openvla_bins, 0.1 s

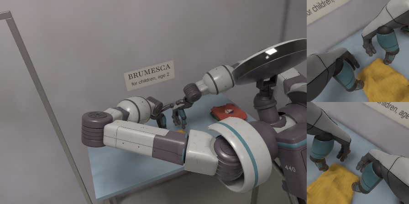R 167 138 1526, 10 95 29, -45 -22 86, 50, tips 21 23 153, 30 93 155, 6 93 154. L 69 175 1495, 31 89 34, 15 30 -94, 50, tips 21 -23 153, 30 -93 155, 6 -94 155. Base. Camera 1030, -13 -84 -53

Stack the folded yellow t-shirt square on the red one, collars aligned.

128 129 128 128 128 129 106 128 128 128 128 128 128 128 128 128 128 129 129 129 127 127 108 128 128 128 128 128 128 128 128 128 128 128 128
